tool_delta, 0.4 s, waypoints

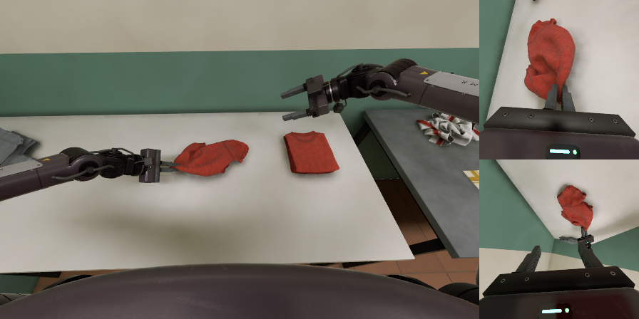R 150 381 483, -85 51 16, -1 28 -96, 75. L -245 578 374, 58 71 40, -1 50 -87, 8. Base. Head 0 54. Camera 637, 0 82 58, 100 0 0

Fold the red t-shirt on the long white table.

R497499507502507523496 L500500500500500500521 E500499
